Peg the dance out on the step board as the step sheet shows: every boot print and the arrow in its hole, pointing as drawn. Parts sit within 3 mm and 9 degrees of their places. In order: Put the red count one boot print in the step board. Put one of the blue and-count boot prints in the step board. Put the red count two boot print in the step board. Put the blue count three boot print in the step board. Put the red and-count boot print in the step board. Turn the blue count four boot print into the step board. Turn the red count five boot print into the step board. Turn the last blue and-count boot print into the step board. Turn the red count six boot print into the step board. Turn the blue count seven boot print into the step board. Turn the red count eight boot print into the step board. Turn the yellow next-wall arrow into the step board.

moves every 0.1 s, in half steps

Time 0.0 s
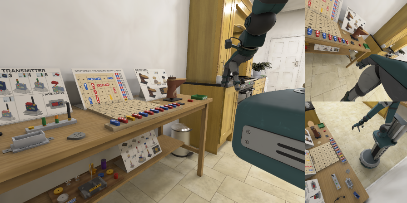C512 R576518404499600500506500600096t515488623i521606624m504606625e576400316

hold
B500500502
B500500507
B500500514
B500500521
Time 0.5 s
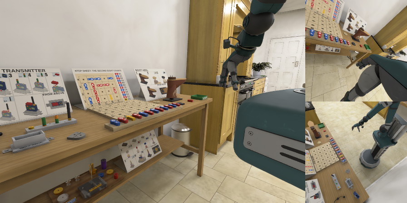C512 R574518404499600500503500600096t515488623i521606624m504606625e576400316

B500500528
B500500534
B500500541
R498500501 B500500547
B500500553
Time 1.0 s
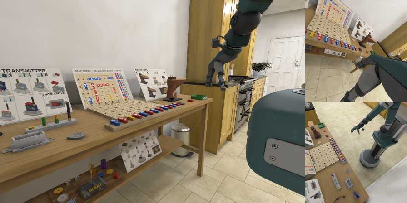C512 R558518402499600500489500599096t515488623i521606624m504606625e573400315

B500500558
R499500498 B500500564
B500500568
B500500572
B500500576
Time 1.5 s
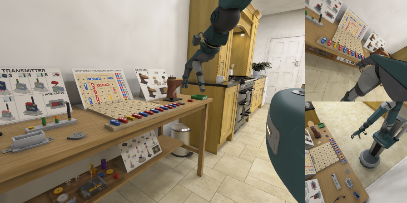C512 R533518392499600500465500594096t515488623i521606624m504606625e569400312

B500500580
B500500583
B500500584
B500500586
B500500587
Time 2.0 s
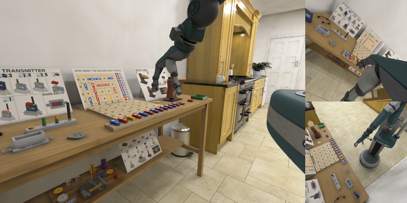C512 R506518372499600500438500579096t515488623i521606624m504606625e564400307

B500500589
B500500589
B500500588
B500500586
B500500585
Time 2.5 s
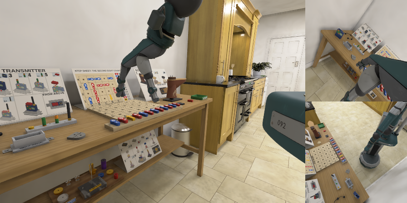C512 R486518344500600499417500555096t515488623i521606624m504606625e562400300

B500500583
B500500580
B500500577
B500500573
B500500568
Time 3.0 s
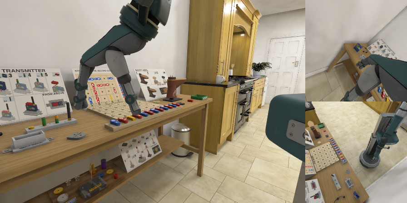C512 R476518315500600499405500530096t515488623i521606624m504606625e561400294

B500500564
B500500559
B500500554
B500500547
B500500541
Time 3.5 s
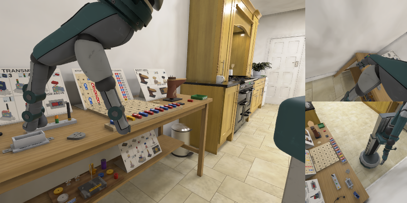C512 R474518293500600499401500511096t515488623i521606624m504606625e562400289

B500500535
R500500500 B500500528
B500500521
B500500514
R499500503 B500500508
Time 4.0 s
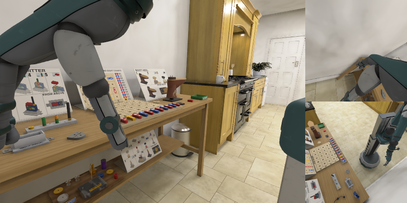C512 R475518284500600499400500502096t515488623i521606624m504606625e562400287

B500500505
B498500509
B497500518
B495500528
R501498497 B493500538
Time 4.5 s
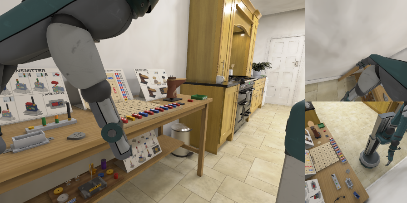C512 R477518279500600499400500496096t515488623i521606624m504606625e564400287

B491500546
B491500555
B490499562
B488499568
B487499573
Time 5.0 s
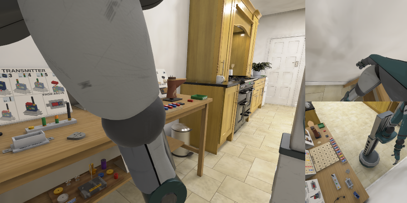C512 R485518261500600499403500477096t515488623i521606624m504606625e570400286

B486499578
B486499581
B485499583
R502500499 B485499585
B485499585
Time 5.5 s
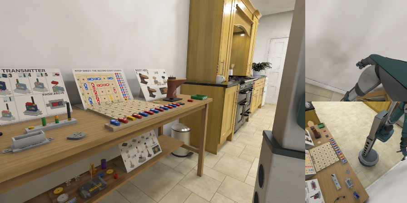C512 R505517239500600499414500450096t515488623i521606624m504606625e579400288

B485499583
B485499581
B486499578
B487499573
B488499568
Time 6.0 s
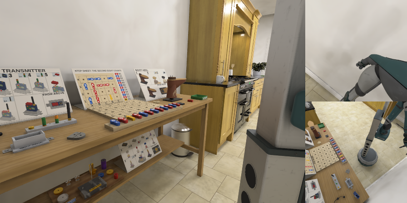C512 R533517223501600499433500425096t515488623i521606624m504606625e587400292

B489499562
R500500500 B491499554
B492499546
B494499537
R497500499 B495499528
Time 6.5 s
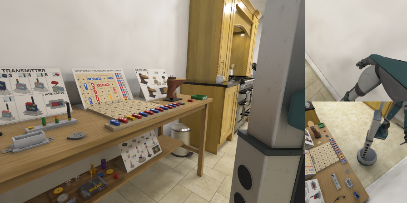C512 R549517218501600500447500415096t515488623i521606624m504606625e591400295

B497500519
B498500510
hold
R500500500
hold
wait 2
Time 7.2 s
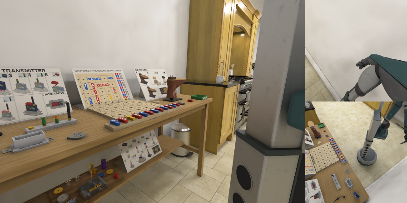C512 R552517218501600500450500414096t515488623i521606624m504606625e592400296

B496500498
B491500494
B485500490
B479500486
B473500482
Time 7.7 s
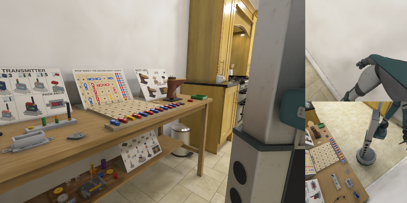C512 R549518224501600500448500415096t515488623i521606624m504606625e591400302

B467501478
B462501475
B457501473
B452501470
B447502466
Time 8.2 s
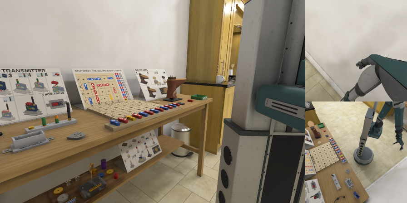C512 R540518249501600500440500420096t515488623i521606624m504606625e589400323

R499500503 B443502464
B439502463
B436502461
B433503458
B430503456
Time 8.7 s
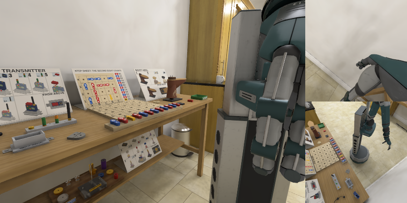C512 R531518290500600500429500429096t515488623i521606624m504606625e590400356

B428503456
R500498500 B426503455
B424503453
B423504453
B423504452
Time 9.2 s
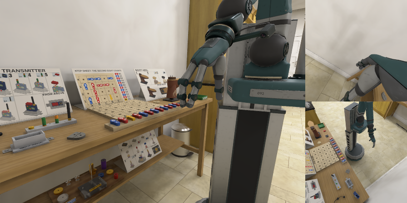C512 R527517340500600500418500442096t515488623i521606624m504606625e597400395

B423504453
B424503455
B424503454
B426503454
B427503454
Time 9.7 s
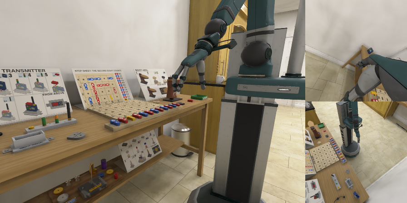C512 R533517392500600499410500457096t515488623i521606624m504606625e611400433

B430503457
B432503458
B436503461
B439503463
B443502466
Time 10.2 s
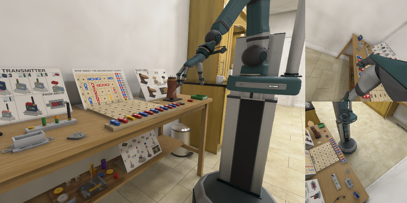C512 R545517435500600499404500472096t515488623i521606624m504606625e629400464

B447502469
B452502471
B457502473
B462501477
B467501481
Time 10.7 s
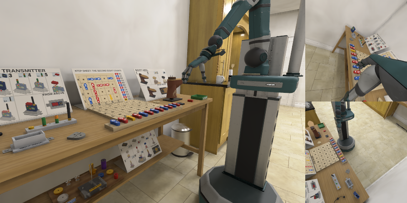C512 R558517464500600499402500482096t515488623i521606624m504606625e644400484

B472501484
R499500498 B478501487
B484501491
B491501494
B496501497
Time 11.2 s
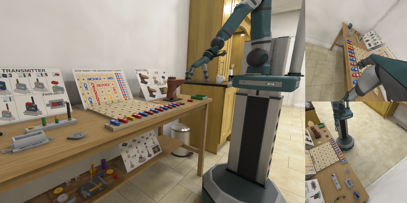C512 R565517475500600499401500486096t515488623i521606624m504606625e651400492

hold
hold
hold
B500500500
Ri499500500m500493500
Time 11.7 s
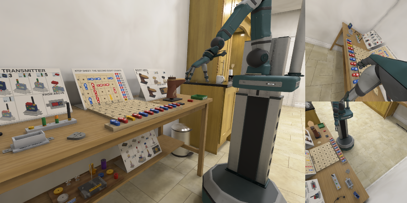C512 R565517476500600499401500486096t515488623i521606624m504606625e651400493

Ri497500500m500467494
Ri495500500m501445473
Ri495500500m502450457
Rm502472461
hold
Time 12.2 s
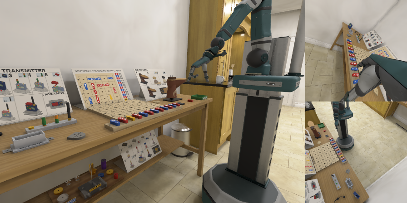C512 R565517476500600499401500486072t515488623i516605624m506545585e651400493

Rm500498492
Rm500500494
Rt500501501i500498501
R486502498503494503500t500512502i500483502
R465508496511484506500t500513501
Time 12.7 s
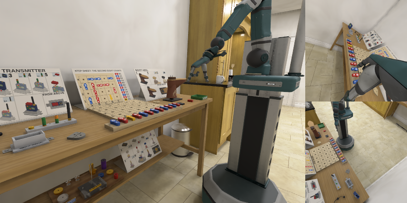C512 R564517475499600500401499484067t515490623i515600625m506544574e650400492

R447520493517476508500t500513501i500487500
R439532492518474510500i500491499
R437540491521472512500i500490500
R435544492521472512500t500503498i500488500
R435548492521472512500t500508499i500488500
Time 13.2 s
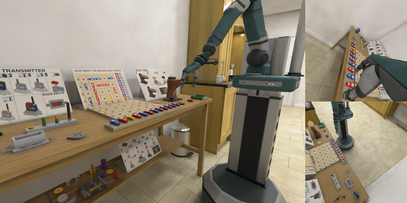C512 R548526474489598516408496461042t515504625i515579626m506544574e631404489

R437552491521472512500t500511500i500488500
R437554491522472514500t500511500i500495500
R437554491522472514500t500511500i500495500
R435558492524474513500t500510500
R437562491523474512500t500510500
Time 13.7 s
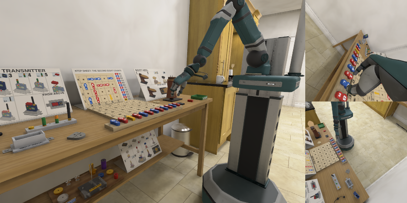C512 R530540473473591531421497439020t515520624i515568626m506544574e610415485

R444560492520478511500t500508498i501489497m500500499
R458554495516482510500t500504500i500499500m500500501
R474538496510490507500t501510498i501490498m500500499
R490518498t502519495i503483494m500500497
Rt499498501i499504501m500500501
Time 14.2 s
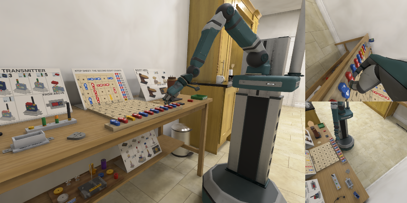C512 R520551472463585537429500429000t516535622i517555623m506544573e598426483

Rt499492502m500500502
Rm500500502
R475510503504496505500
R437526506509492511500i500502500
R433534508509492511500
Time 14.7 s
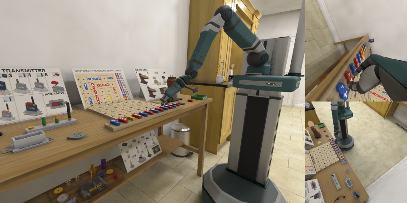C512 R514553473459583539431500427012t515528624i515565626m506544575e594430483

R464530503505496506500
R494522501
R502520499t500502500i500499500
R500518500t500505500i500495500
Rt500505500
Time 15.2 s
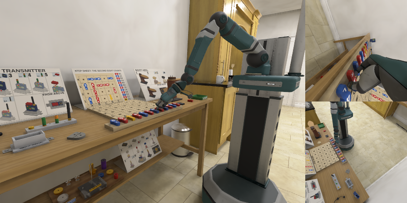C512 R510560474456580540432500426010t515529624i515565626m506544574e590437482

R502502499t500505500i500495500
Rt500501499i500498499
Rt501505498i501494498m500500498
Rt501504498i501495498m500500497
Rt501505499m500500497
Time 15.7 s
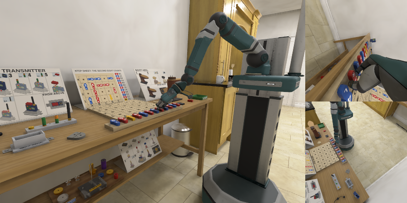C512 R510560473456580540432500426006t515531624i516561625m506544573e589437482

R500498500m500500497
R500494500t500505499m500500497
R500482500m500500497
R500472500i500495499m500500497
R486466498m500500497
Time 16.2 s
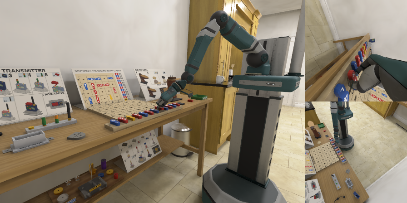C512 R510557473456580540433500426006t515531624i516561625m507544568e591434483

R467466495m500500497
R441468491t501506499
R417472487i501494499m500500498
R403478484i501494498
R396484483t500507498i501493498
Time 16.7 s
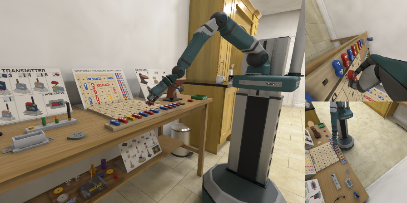C512 R493549471456581540432500426006t515532624i516561625m507544565e589437482

R395490481t500509498i501492498m500501499
R398496482i501491497m500501498
R411504483t501510497
R430514485t501511497i502489497
R457516491
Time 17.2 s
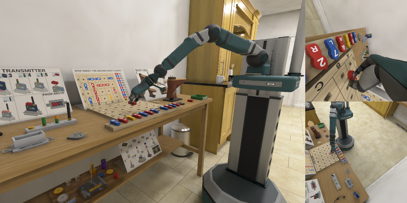C512 R469549467457581540432500426006t515532624i516561625m507545563e580454481

R482510495
hold
hold
R500502500
R502518499498500505500
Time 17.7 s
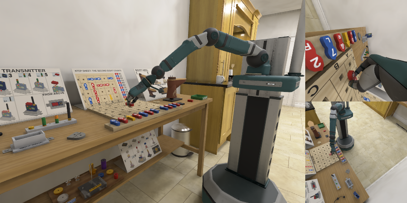C512 R467551467456580540432500426006t515532624i516560626m507545563e579457481

R504532498496502511500
R504534498
R502524499
R500514500
R500512500
